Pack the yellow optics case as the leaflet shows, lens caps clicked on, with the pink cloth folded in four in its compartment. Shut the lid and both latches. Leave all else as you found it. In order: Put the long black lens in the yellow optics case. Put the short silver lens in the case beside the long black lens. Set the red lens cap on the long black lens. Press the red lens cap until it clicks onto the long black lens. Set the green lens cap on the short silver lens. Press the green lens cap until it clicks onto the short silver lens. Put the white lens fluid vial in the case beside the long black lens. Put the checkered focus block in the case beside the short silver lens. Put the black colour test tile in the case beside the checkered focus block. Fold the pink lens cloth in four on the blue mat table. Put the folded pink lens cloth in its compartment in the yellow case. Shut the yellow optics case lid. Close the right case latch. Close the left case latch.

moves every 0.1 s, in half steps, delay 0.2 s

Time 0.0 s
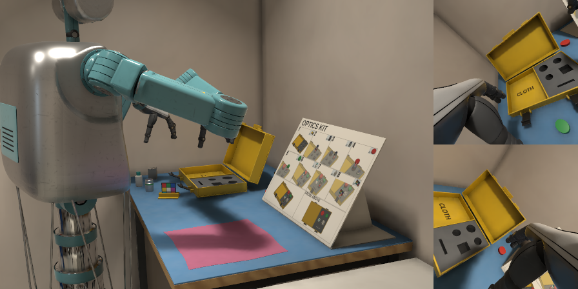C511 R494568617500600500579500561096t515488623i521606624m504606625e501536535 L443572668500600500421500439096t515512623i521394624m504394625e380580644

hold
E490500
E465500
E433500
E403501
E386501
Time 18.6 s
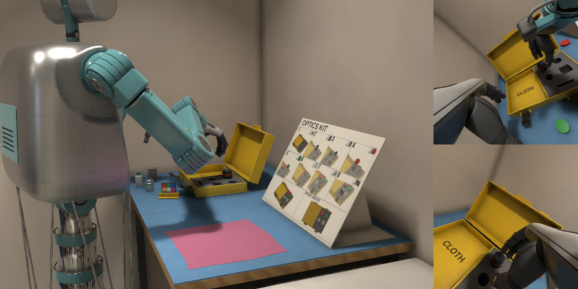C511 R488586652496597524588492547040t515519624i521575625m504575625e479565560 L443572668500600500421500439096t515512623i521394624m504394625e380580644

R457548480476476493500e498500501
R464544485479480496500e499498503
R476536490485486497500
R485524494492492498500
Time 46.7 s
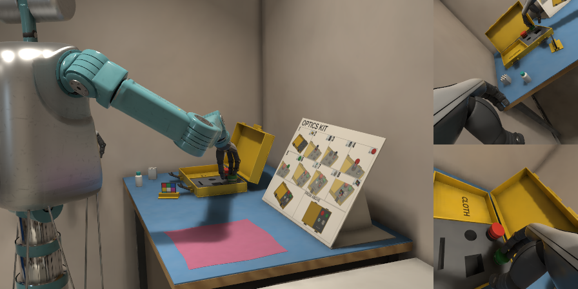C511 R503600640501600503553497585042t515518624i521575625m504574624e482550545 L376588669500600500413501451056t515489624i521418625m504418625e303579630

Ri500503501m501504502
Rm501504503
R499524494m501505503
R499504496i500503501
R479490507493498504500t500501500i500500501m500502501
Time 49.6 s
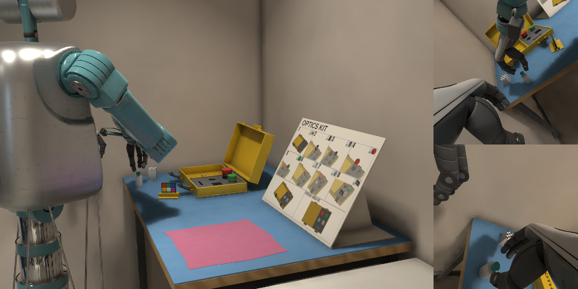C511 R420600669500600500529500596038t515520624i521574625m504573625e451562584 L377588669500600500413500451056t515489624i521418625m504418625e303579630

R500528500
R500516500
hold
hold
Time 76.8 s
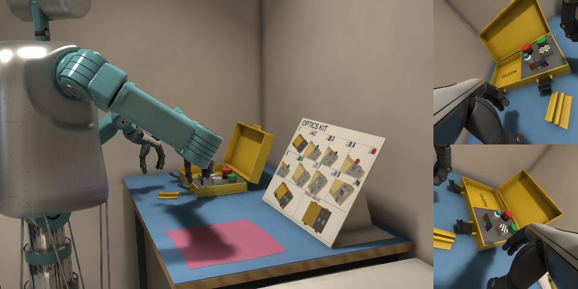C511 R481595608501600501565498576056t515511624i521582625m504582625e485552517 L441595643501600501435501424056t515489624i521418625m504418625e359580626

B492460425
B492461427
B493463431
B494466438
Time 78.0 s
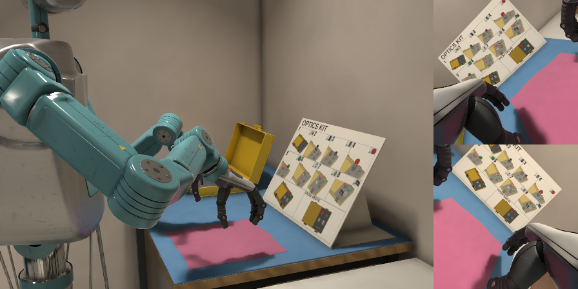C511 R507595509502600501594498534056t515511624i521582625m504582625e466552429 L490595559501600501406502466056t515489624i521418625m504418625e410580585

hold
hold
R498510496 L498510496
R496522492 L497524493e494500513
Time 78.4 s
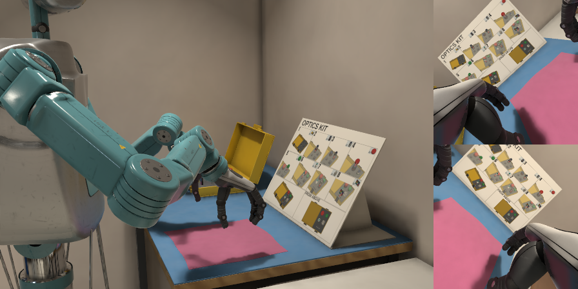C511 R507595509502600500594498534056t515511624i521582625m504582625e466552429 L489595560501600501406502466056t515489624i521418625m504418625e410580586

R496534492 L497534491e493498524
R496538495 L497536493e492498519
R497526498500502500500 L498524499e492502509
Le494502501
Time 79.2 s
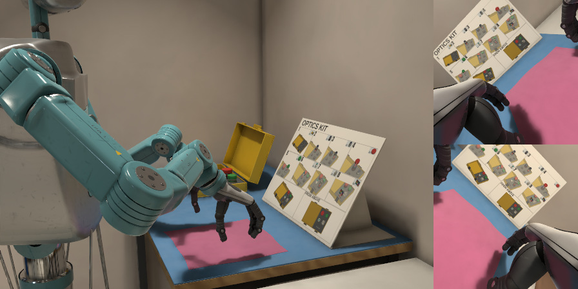C511 R506603508502600500594498533056t515511624i521582625m504582625e463554428 L489602558501600501406502466056t515489624i521418625m504418625e408580589

hold
hold
R501500503
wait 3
R499516504 L502518497
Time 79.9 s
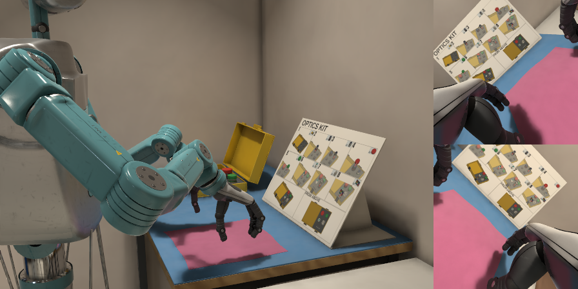C511 R507603508502600500594498533056t515511624i521582625m504582625e463554428 L489602558502600501406502467056t515489624i521418625m504418625e408580589

R496534509501500503500 L506536494
R495548511 L507548493499502502500e501498510
R497550512499502502500 L507550490e507494519
R499542509499502502500 L503540495e503496514
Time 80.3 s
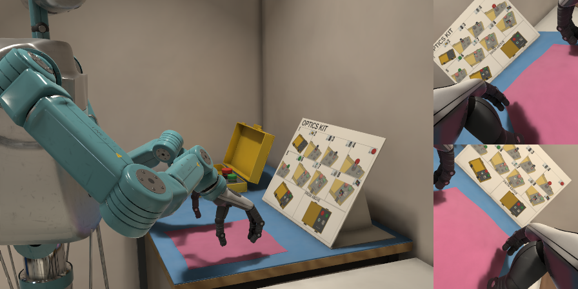C511 R506607509501600500594499533056t515511624i521583625m504582625e463556429 L490607557501600501406501467056t515489624i521418625m504418625e407580588

R499528502 L501526498
R498514499 L500514500
hold
hold
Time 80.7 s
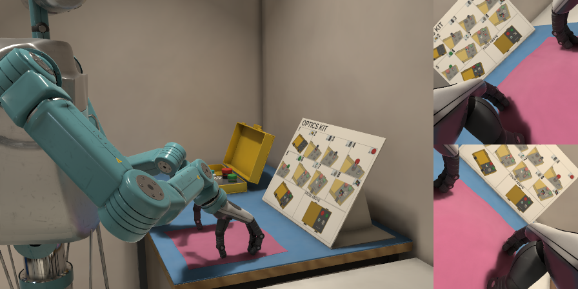C511 R506615511500600500595500532056t515511624i521583625m504582625e461559432 L490615556501600500405501468056t515489624i521418625m504418625e408580591

R500508500 L500506500
Rt500503500i500497500m500498500 L498508499t500497500i500503500m500503500
Rt500505500i500495500m500496500 Lt500495500i500505500m500505500
R498510499
Ri500495500 Lt500495500i500505500m500505500
Rt500501500i500496500m500496500 Li500505500m500505500
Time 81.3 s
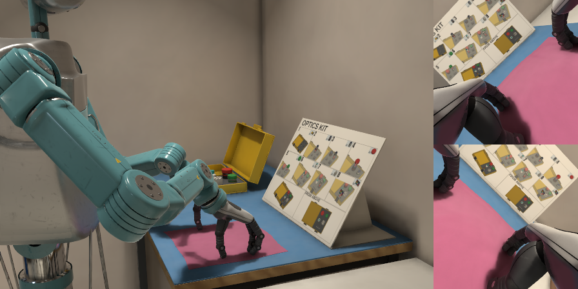C511 R506615511500600500595500532055t515511624i521580625m504582625e461559433 L490615556501600500405501467054t515489624i521420625m504419625e408580591

Ri500495500 Lt501495500i500505500m500505500
Rm500496500 Lt501499500i500505500m500505500
Rm500496500 Li500505500m501500500
Ri500496500m500496500 Li500504500
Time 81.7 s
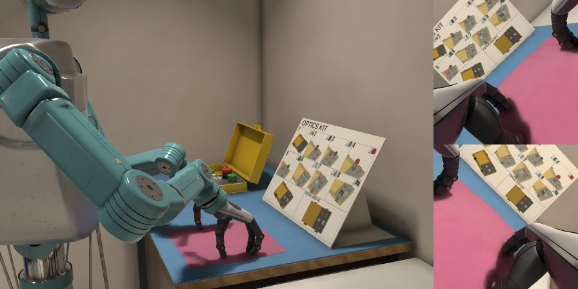C511 R506615511500600500595500532053t514510624i521577625m504580625e461559433 L490615556501600500405501468050t514488624i521426625m504421625e408580591

Rm500496500 Li500505500
Rm500496500 Li500505500
Ri501495500m500496500
Rm500496500 Lt501498500i500501500m499500500
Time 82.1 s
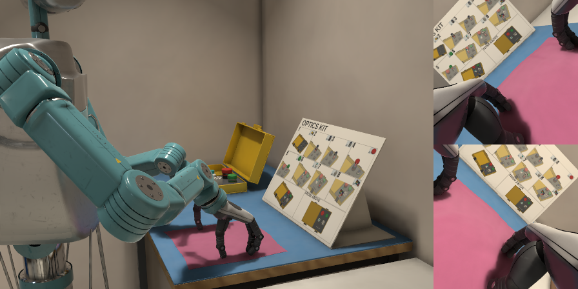C511 R506615511500600500595499532051t514510624i521577625m504575625e461559433 L490615556501600500405501468048t515488624i521430625m505421625e408580591

Rm500496500 Lt501487499i500507498m499504499
Ri500499500m500496501 Lt502477497i500514496m500507499
R496510499m500496501 Lt503470494i499518494m500509498
Rm500496500 Lt503472494i499514495m500508498
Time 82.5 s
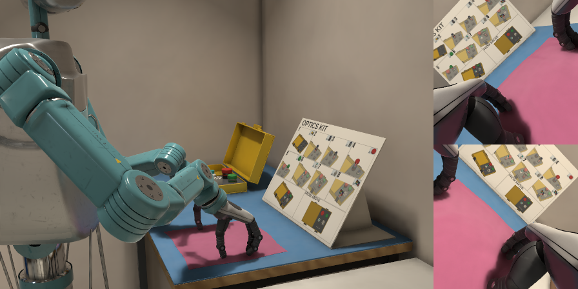C511 R506615511501600500595499532049t515510624i521577626m504571625e461559432 L491615556502600500405502468047t514488624i521431626m504422625e408580591

Rt501503500i500499500m500499500 L503506502t502481495i499510498m500508499
Rt501513499i500493499m500497499 Lt500491498i500507499m500508499
Rt502523497i500487498m500494498 L497504501t500493499i500507499m500508500
Rt502529495i500482496m501491497 Lt501491497i500509497m500508499
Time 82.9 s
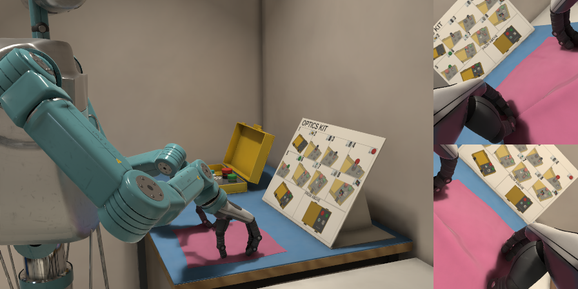C511 R506615511501600500595499532047t515510624i521576625m504568625e461559433 L491615556501600500405501468006t517460619i520449620m504430623e408580591

Rt502526494i500482496m501491497 Lt501490496i500510497m500507499
Rt501517495i499485496m500491498 Lt501489496i499511496m500507499
Rt501509497i499489497m500492499 Lt501488496i499511496m500506500
Rt500506499i500492499m500493500 Lt502487496i498512496m500504500
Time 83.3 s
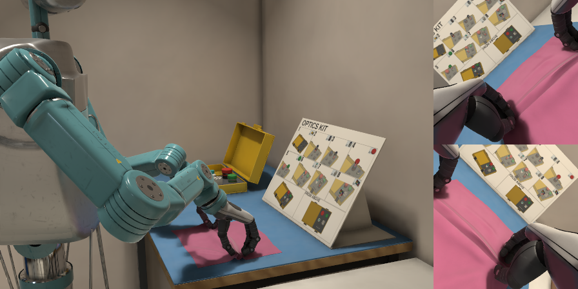C511 R506615511500600500595500532010t516537620i521563623m505560622e461559433 L491616556501600500405501468000t516459620i521451622m504438622e408580591

Rt501506499i500493499m500493500 Lt502486495i499514495m500504500
Rt501508498i500492498m500493499 Lt503485494i499515494m500504499
Rt501510496i499491497m500492498 Lt503484494i501516494
Rt501512496i499489497m500492498 Lt503483493m500503499
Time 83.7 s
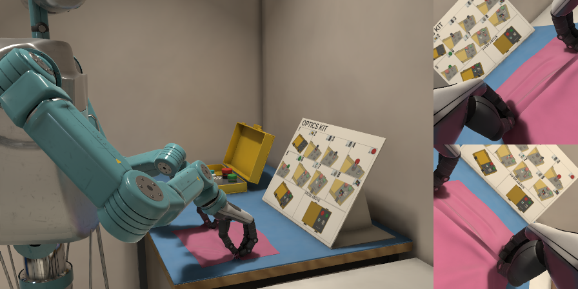C511 R506615511500600500595500532000t517541620i521555622m504554623e461559433 L491615556501600500405501468000t514460621i518451624m504445622e408580591

Li499516493
Rt501513496i500488496m501494499 Lt504482493i499516492m500503500
Rt501515494i500487495m501493498 Lt505481493i499516492
Li499516492
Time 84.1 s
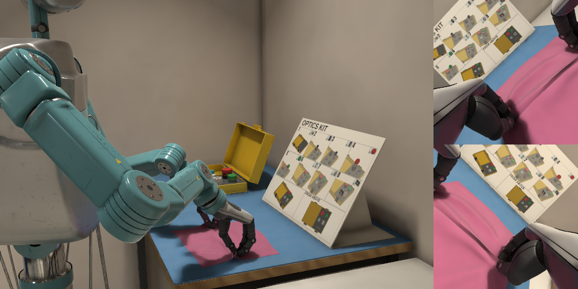C511 R506615511500600500595500532000t516541621i520554623m504549623e461559433 L491615556501600500405501468000t513459621i520453624m504448621e408580591

Rt501516494i499486495m500493497 Lt505481492m500502500
hold
R498496496t501514494i500487495 L497496498t504483493i498515493
R497482493500500500500t501514494m501493497 L497480498t504484494i498514493
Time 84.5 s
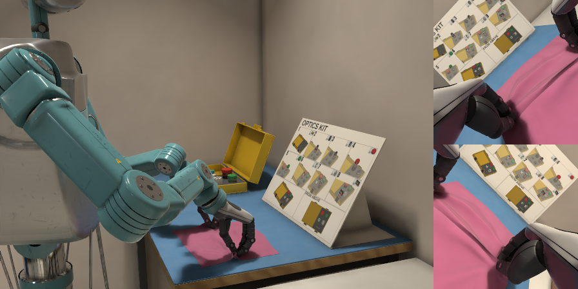C511 R506615511500600501595500532000t516541622i520553624m504547624e461559433 L491615556501600500405501468000t513459622i521454624m504449622e408580591

R496464495501500498500t501514495i500488495 L497462498
R494452498499500497500t500513495 L496452499501500498500t504485495i498513494
R492444497501500496500m501494497 L491444499502500494500i498512494
R491444496503500492500e508484484 L489444498503500492500t504486495
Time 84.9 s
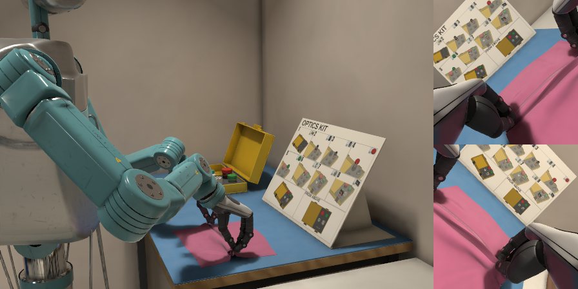C511 R505610510501600501595499532000t517541622i520553624m504546624e461558431 L490610556501600500405501468000t513458622i522454624m504450623e408580590

R492464497t501513495 L492466497i499508496
Ri501489496 Lm501502500
Rm499494497
R500500500t500512495 L500500500t504490496i499507496m500501500
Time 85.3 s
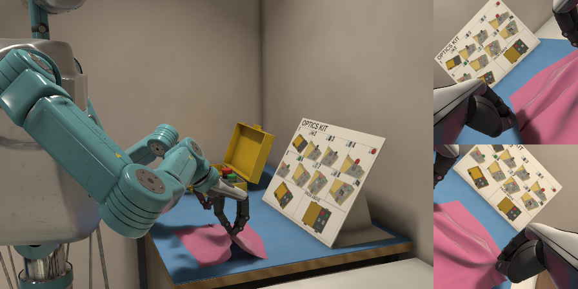C511 R504600510505600502595495532000t517541622i520553624m506546625e463556429 L488601555505600502406505468000t512458623i521453624m504449623e409580590

Rt500513495 Lt502499499i499502499m500499501
Lt502503500i499499500m499497501
Lm500498501
hold
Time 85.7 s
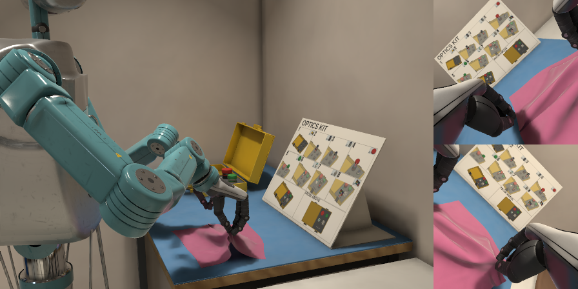C511 R504600510505600502595495532000t517540623i522552625m504545624e463555429 L488601555505600502406505468000t513458623i522451625m504448624e409580590

R500504500 L500502500t501501500m500499500
R503514502 L504510498500506500500t501508502i501491502m500492501
R506526502499500502500 L508516496499510502500t501521502i502480502m500484501
R508536503498500503500 L511522495499512504500t501527501i500472501m500473500
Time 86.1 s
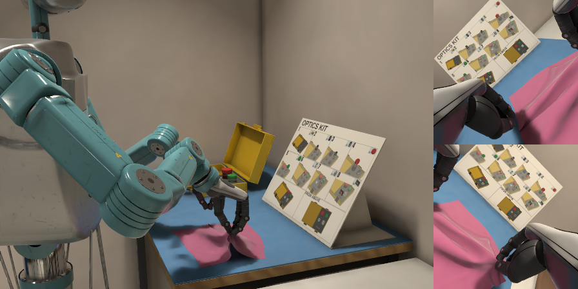C511 R504601510505600502595495532000t517540623i522552625m504545624e463556429 L488601555505600502405505468000t513461623i521450625m504446625e409580590

R508540503 L512524496499514504500t501521500i499480499m500479500
R508538503501500503500 L511522495499514502500i499484499m500486500
R506530502501500503500 L508518496499512502500m500495500
L504510498
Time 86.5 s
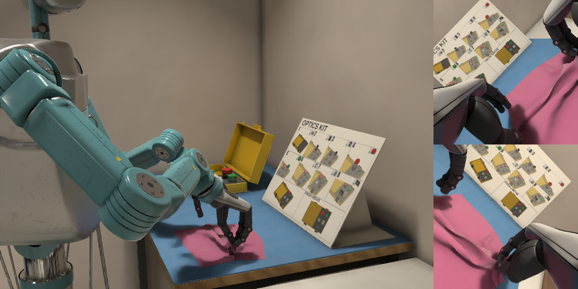C511 R505609510503600501595497532000t517540623i522552625m504545624e462558431 L490606554502600501403502477049t515486624i521424626m504420625e410579592

R500504500
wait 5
R501502498
hold
hold
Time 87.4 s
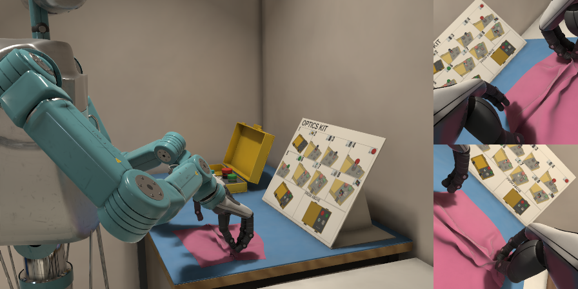C511 R506611511502600501595498532000t517540623i522552625m504545624e461559431 L491607554502600500402502481056t515489624i521418626m504418625e410579593

L500502500
L500512500
L500522500
L500528500
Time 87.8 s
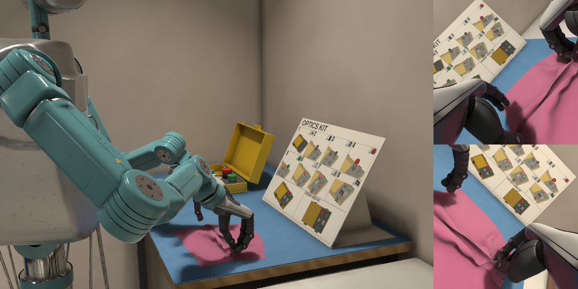C511 R506612510502600501595498532000t517540623i522552625m504545624e461559431 L491608554502600500402502481056t515489624i521418626m504418625e410579593

L500532500
L500526500
L500518500
L500510500
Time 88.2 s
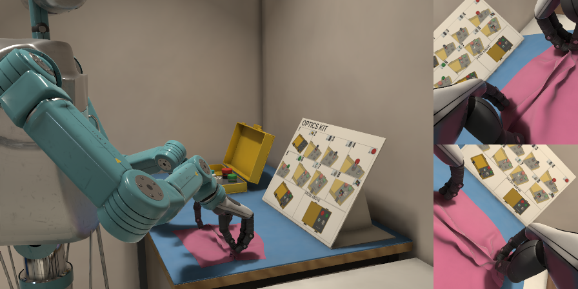C511 R506612510502600501595498532000t517540623i522552625m504545624e461559431 L491614554502600501402502481056t515489624i521418626m504418625e408579592

hold
R500500500
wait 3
Lt500496501i500502500m500503500
L498508499t500494500i500504499m500505500
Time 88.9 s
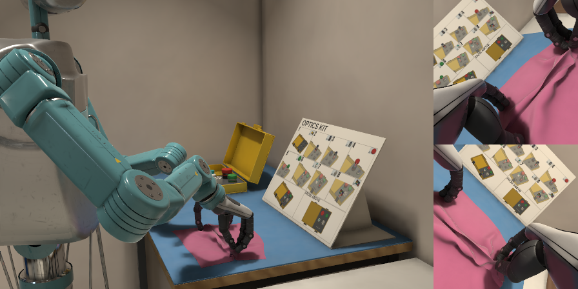C511 R506611510502600501595498532000t517540623i522552625m504545624e461559431 L491615554502600500402502481057t515489624i521418626m504418625e408580592

hold
Li500505500m500505500
Li500505500m500505500
Lm500505500
Lt501499500i500505500m500505500
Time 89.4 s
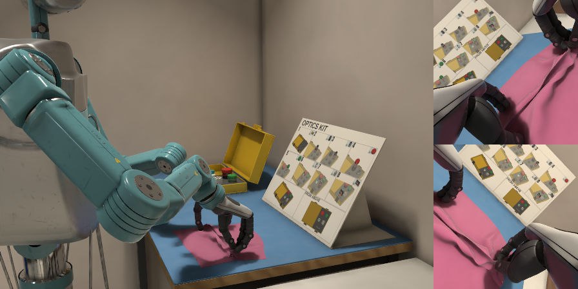C511 R506611510502600501595498532000t517540623i522552625m504545624e461559431 L491615554501600500402501481051t514488624i521422625m504422625e408580592

Li500504500m500505500
Li500504500m500505500
Li500505500m500506500
hold
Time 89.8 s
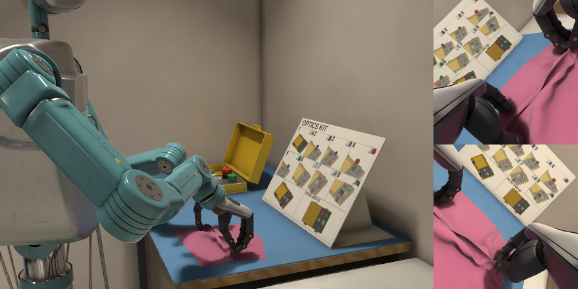C511 R506611510502600501595498532000t517540623i522552625m504545624e461559431 L492615554502600500402502481047t514489624i521428625m504426626e408580592

Li500504500m500501499
Li500505500
hold
L499508502i500505500m500499500
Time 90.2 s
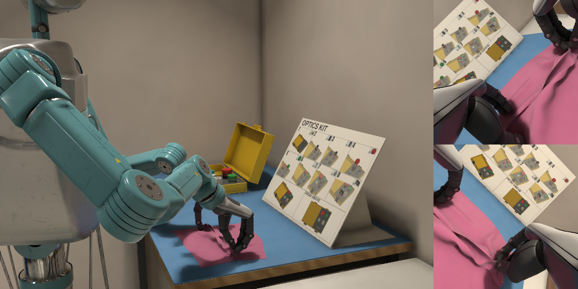C511 R506611510502600501595498532000t517540623i522552625m504545624e461559431 L492615554502600500402502481044t514489624i521433625m504428625e408580592

Li500505500
Li500506500
Li500506499
Lt501491500m500502500
Lt502481498i499511496m500505499
Lt502471495i499516494m500508498
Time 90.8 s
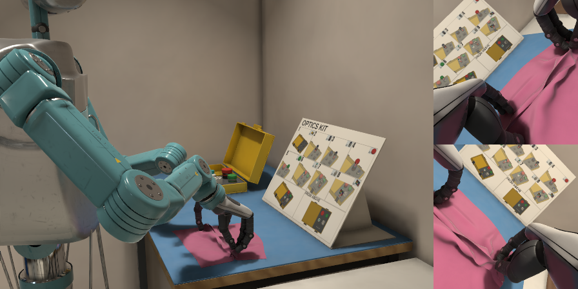C511 R506611510502600501595498532000t517540623i522552625m504545624e461559431 L492615554502600500402502481042t514489624i522438626m504427625e408580592

Lt503470494i499514494m500509498
Lt502475494i499511496m500508498
Lt501486496i499508498m500508499
Lt501487496i499509497
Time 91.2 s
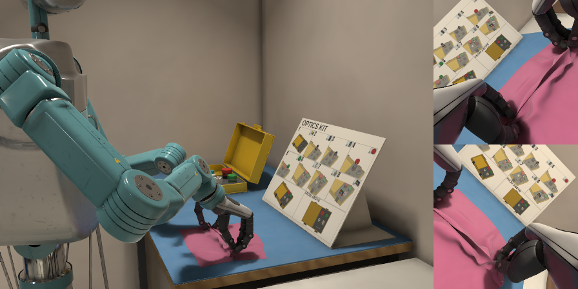C511 R506611510502600501595498532000t517540623i522552625m504545624e461559431 L491615554501600500402501481009t516468621i521453621m504434623e408580592

Lt502486495i499512496m500505499
Lt502484495i499514495m500505499
hold
R500500500500498500500 L497496501t502484495i498513495m500503500
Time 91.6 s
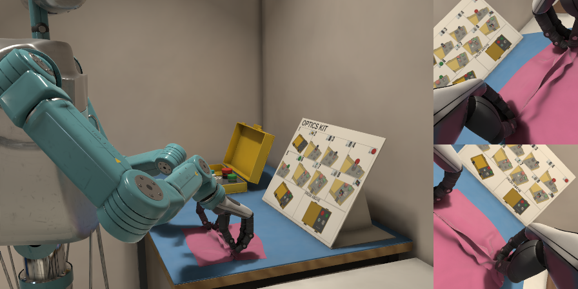C511 R506611510502600501595498532000t517540623i522552625m504545624e461559431 L491615554502600500402502481004t515466622i520452623m504442622e408580592

R500498500500494500500 L498488499500502500500i497513495m500503501
R500496500500492500500 L500480500500504500500t504487496
R498490499500494500500 L499476502m500503500
R498474499500496500500 L497466501m500503499
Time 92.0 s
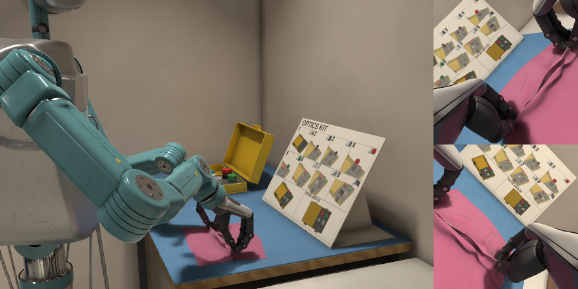C511 R506611510502600501594498534000t517540623i522552625m504545624e461558431 L491614554502600500402502482000t512463621i522453624m504446622e408580593

R496456499 L496454499
R489442498501500496500e512480486 L492444497501500496500t506487496e513494506
R484434495503500492500 L486436496502500494500i500513494
R481426492505500489500 L482426495502500489500m501502500
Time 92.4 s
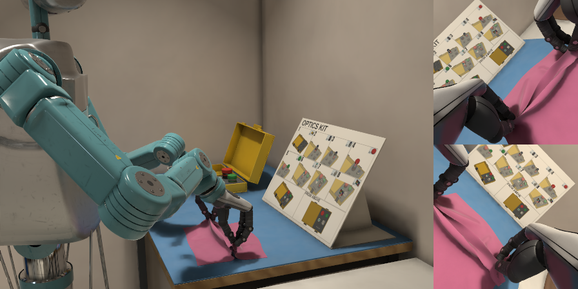C511 R505606510502600501593498537000t517540623i522552625m504545624e462556429 L491607554502600500401502483000t511463622i519453624m504448623e409579593

R479422491504500486500 L478418493503500485500
R478420493505500484500 L477416492504500483500t505487496m501503499
R480424494507500486500 L478420493503500485500i497511495m500503499
R484438495505500489500e508482491 L482434495503500488500
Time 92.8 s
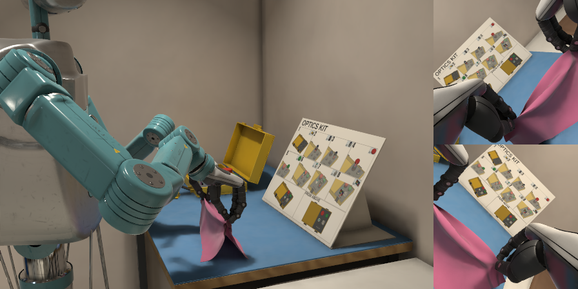C511 R502590509510599504592489537000t517540623i522552625m504545624e463552425 L487591553510599501402510483000t512463622i522454624m504448623e411578594

R489456495503500492500 L486452496501500491500
R494478498 L494476498501500496500i495508496
L498494499t504487496
L500500500
